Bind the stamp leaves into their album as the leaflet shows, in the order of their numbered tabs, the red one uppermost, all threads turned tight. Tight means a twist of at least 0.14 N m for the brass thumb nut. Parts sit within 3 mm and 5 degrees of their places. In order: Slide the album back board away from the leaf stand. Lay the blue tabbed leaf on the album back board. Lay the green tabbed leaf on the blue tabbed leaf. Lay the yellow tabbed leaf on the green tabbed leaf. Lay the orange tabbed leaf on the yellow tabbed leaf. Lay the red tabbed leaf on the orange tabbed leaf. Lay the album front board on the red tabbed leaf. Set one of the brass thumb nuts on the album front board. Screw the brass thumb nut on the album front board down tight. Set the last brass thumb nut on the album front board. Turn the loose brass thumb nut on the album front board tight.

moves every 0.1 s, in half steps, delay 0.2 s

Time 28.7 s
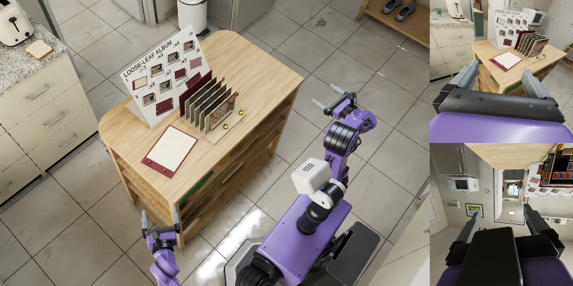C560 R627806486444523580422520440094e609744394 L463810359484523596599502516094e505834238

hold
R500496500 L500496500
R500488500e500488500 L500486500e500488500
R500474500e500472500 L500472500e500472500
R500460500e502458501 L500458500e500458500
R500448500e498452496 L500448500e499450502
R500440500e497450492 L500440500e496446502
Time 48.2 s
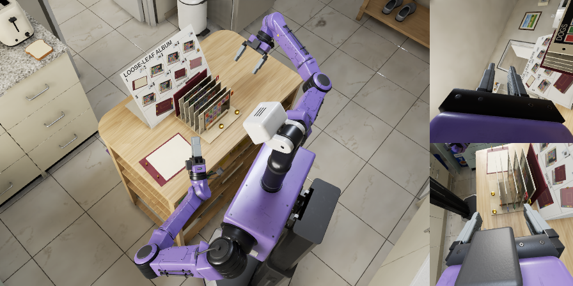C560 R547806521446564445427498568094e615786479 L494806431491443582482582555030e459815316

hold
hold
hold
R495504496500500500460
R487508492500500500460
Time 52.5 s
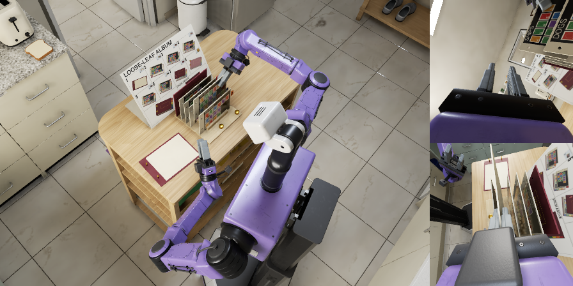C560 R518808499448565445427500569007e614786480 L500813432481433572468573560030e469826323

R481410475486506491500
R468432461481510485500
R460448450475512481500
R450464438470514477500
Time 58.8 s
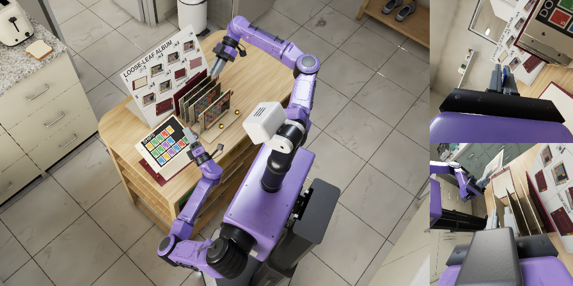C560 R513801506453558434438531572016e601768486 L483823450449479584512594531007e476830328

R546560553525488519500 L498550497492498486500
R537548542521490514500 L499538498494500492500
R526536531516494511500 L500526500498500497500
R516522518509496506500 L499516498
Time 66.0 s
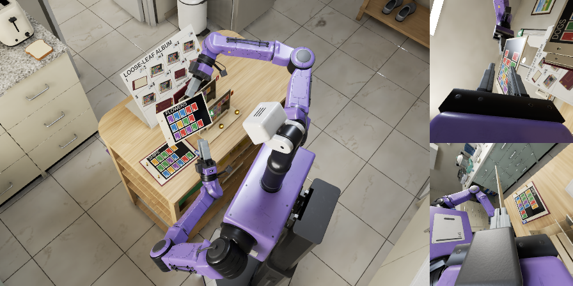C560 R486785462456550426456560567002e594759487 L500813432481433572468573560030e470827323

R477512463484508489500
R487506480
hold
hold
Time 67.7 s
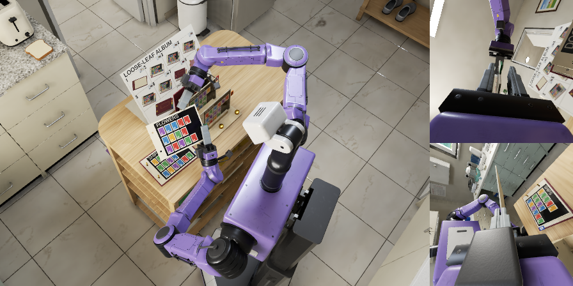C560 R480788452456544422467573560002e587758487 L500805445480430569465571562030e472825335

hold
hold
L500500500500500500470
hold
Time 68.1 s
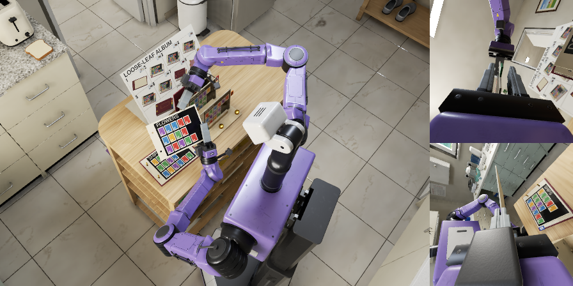C560 R480788452456544422467573560002e587758487 L500804446480430569465571562030e472824336

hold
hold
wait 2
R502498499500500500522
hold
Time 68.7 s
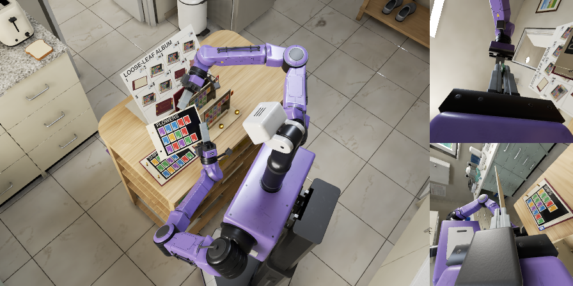C560 R480788452456544422467573560002e587758487 L500804446481430569465570562007e472824336

hold
R500500500
R501498504
R507494512
R515484526
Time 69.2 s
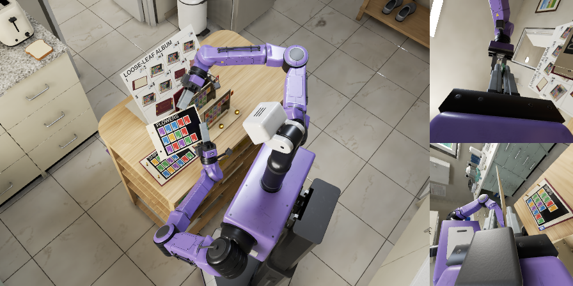C560 R480788452456544422467573560024e588758487 L500804446480430569465571562007e472824336

R526474543
R534468562 L500500500499500498500
R541468574504498502500 L498504501496498495500
R545476586506496505492 L492508503492498489500
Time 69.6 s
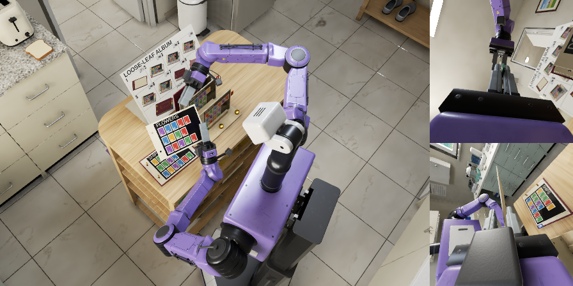C560 R482785456456544422467573560024e590758487 L500804446480430569465571562007e472824336

R549490594512494509500 L488512504487498480500
R551506600517492512500 L481520505483498471500
R551522607523488517500 L475530507479496466500
R550536608527486519500 L468540507478494464500
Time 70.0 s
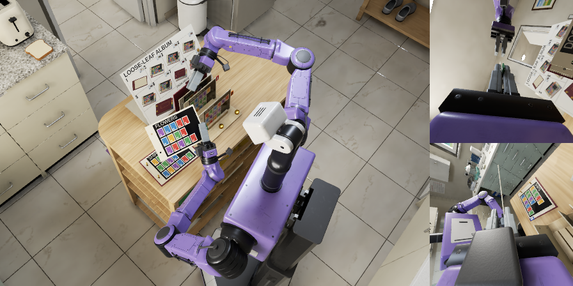C560 R490781472455546423464569562016e594760487 L499805447475435572470576558007e473825335

R550546608529486521500 L462552509475496464500
R546556606529486521500 L456562508475496464500
R543564603529486521500 L456566508477496463500
R541570600530486523500 L460566507477494463500
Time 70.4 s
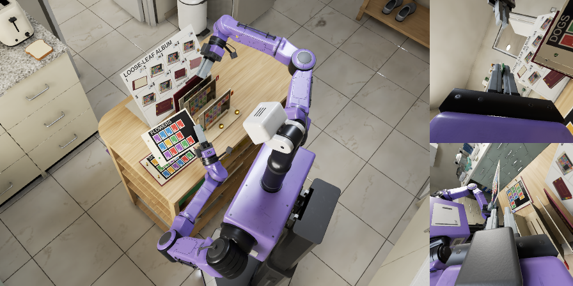C560 R499786491455552427452554569016e595762487 L493812448460453579487588546007e476829331

R539572598530486523500 L465562507475494464500
R536572593530486523500 L474558505477496467500
R532574589530486520500 L480556503480498470500
R525572579527486519500 L486552501485498477500
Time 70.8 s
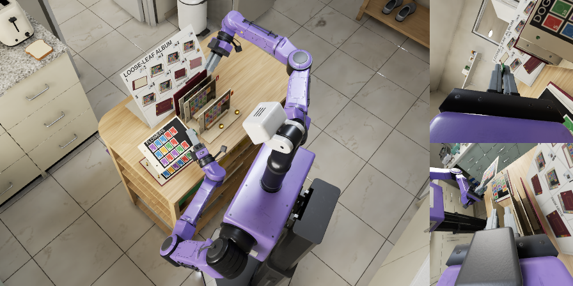C560 R507798510453558433439534572016e593764488 L486824450449476583508594532007e478832328

R521568567526488518500 L490544500491498484500
R516556553522490516500 L494536499494498492500
R512540539517494512500 L498526501
R505524524510496507500 L500514500
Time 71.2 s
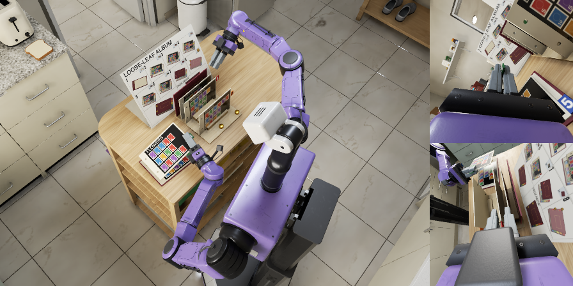C560 R512811525451562439430514570016e586766489 L483834450446493584523595523007e480834327

L502506499
R500504503
hold
hold
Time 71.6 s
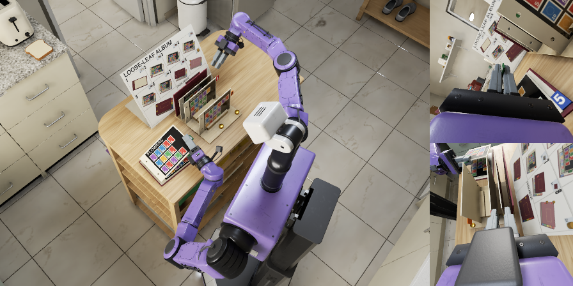C560 R514816530450564442427504568016e582768490 L483837450445495584524595521007e481834327

hold
hold
L499502498
L500504497501500502500
L500506497
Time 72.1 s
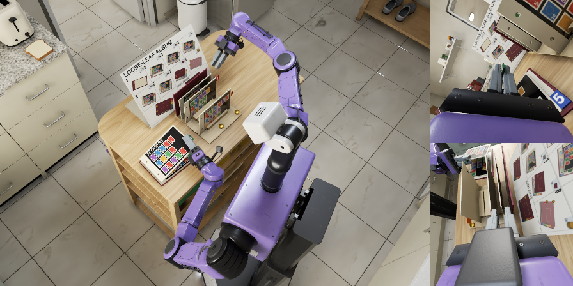C560 R514817530450564442427504568016e582768490 L483837450445495584524595521007e481834327

L500510497
L502514499
L502518499
L502520499
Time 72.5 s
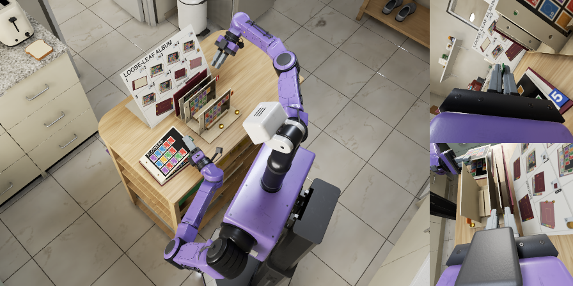C560 R514817530450564442427504568016e582768490 L483839450445494584523595522007e481835327

L499520498502500499500
L499516498
hold
hold
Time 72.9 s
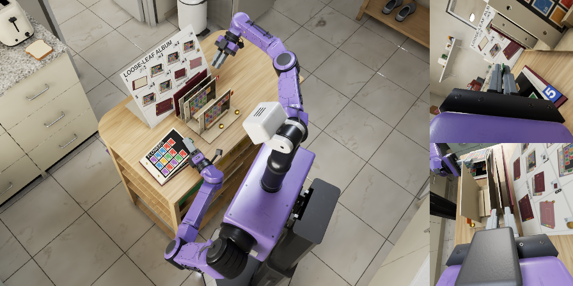C560 R514817530450564442427504568016e582768490 L483842450446494584523595522007e481835326

L500500500
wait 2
R496504495 L500500500500500500540
R492510489 L500500500500500500540
R483522481 L502500503500500500540
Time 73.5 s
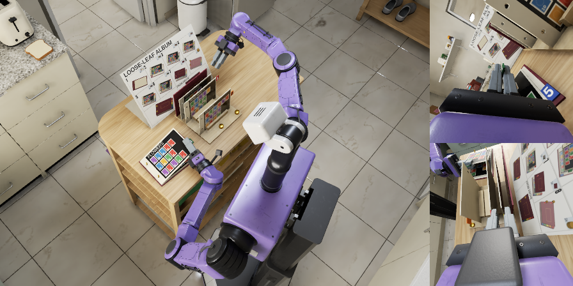C560 R514817530450564442427504568016e582768490 L482843450446494584523595522007e482835326

R475532471 L508500507498500501525
R469540463 L512502513
R467542460 L519502518497500502500
R467544460 L524502525495500504500
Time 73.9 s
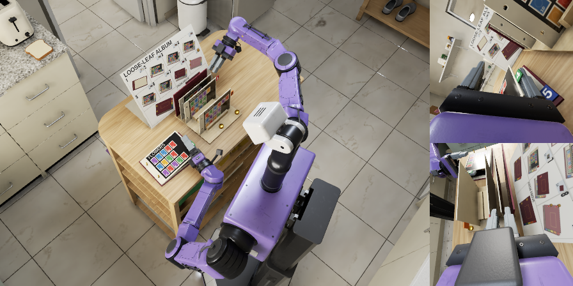C560 R511821526450564442427504568016e583768490 L483843451445494584523595522070e482835327

R468542461501500502500 L527502525495500504500
R473536465502502503500 L528500524495500504500
R481526472505502504500 L527500519
R489518478505500504500 L527496512497500502500
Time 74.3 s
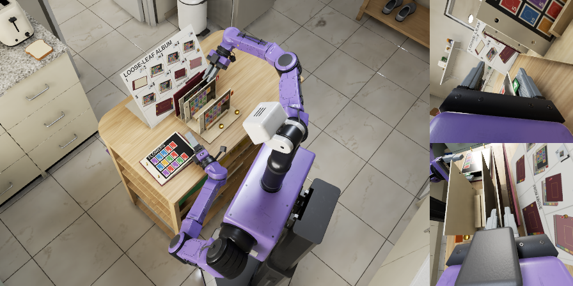C560 R504829519450564442427504568016e584769490 L487844455446495584521596519070e485835332

R492510486 L528492504
R497506492501500502500 L522490496
L514492492
L507496492
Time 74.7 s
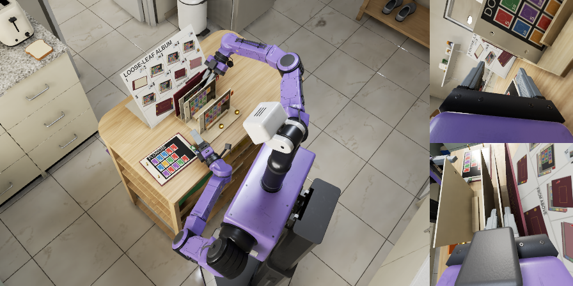C560 R502832515448564444427501568016e586770489 L493843457446496584519596518070e488836335

hold
hold
R500500500500500500484
hold
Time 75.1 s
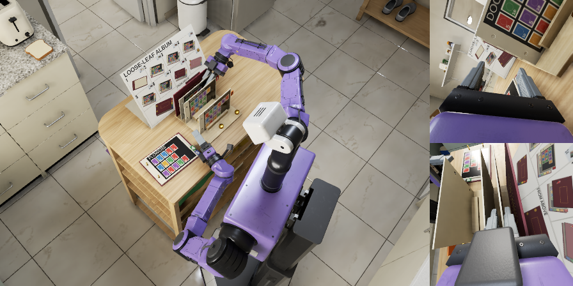C560 R502833515448564444427501568016e587770489 L494842456446496584520596518070e488836334

hold
hold
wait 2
R498492501 L500492497502502506460
R500484500 L503484490504502509500
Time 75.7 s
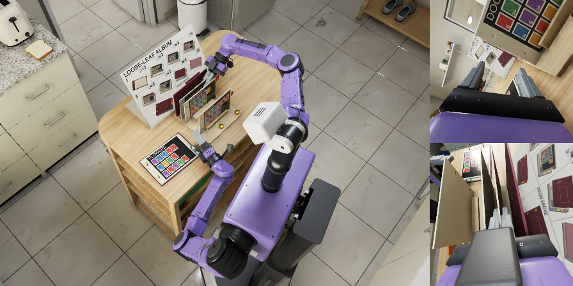C560 R502833515448564444427501568007e586770489 L494842456446496584520596518070e488836334

R500464500 L504470482511502514500
R500444500e520496497 L507458472516504521500
R499416498 L509446466521506527500
R499396498 L510440460523506530500
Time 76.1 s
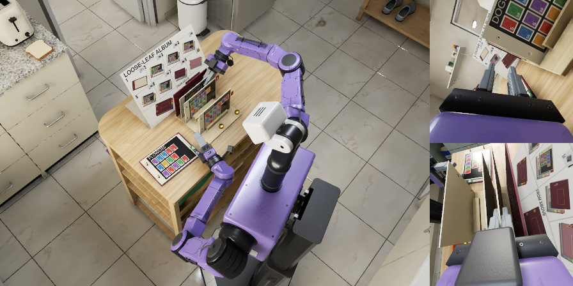C560 R502829515448565444427501568007e587769489 L494839454447489584514597521030e487836333

R499380498 L510440457524506532500
R498372497 L512442456525508533500
R496372491496500498500 L510446457524508535500
R491380479494502495500 L513450458524508535500
